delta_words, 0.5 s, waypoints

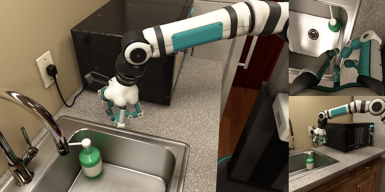R -97 495 496, -30 95 -1, 82 27 51, 20, tips 0 0 146, 26 -9 108, 16 22 109, -16 22 108, -26 -9 108. Camera 781, 0 64 77, 100 0 0

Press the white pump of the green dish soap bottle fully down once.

R left 64 down 32 away 2 tipleft 3 close 1t500501500i500500500m500499501r500500500l500500500
